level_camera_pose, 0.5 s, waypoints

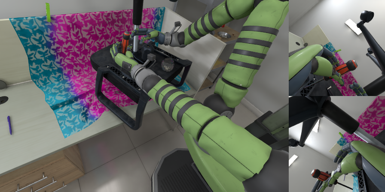R 2 319 625, -73 0 -69, -69 0 73, 52, tips 15 8 146, 23 74 143, 6 74 143. L -50 327 566, -6 3 100, 99 10 6, 27, tips 15 -18 148, 23 -61 144, 6 -60 144. Camera 785, 8 76 65, 99 -11 0
R501580406427500431431500573052t500500500i500500500m500500500 L488582392494503600599510506027t500500500i500500500m500500500

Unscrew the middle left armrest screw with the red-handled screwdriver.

R500580406427500431431500573052t500499499 L485585394490500600599491510012t503473499i497522490m500512494
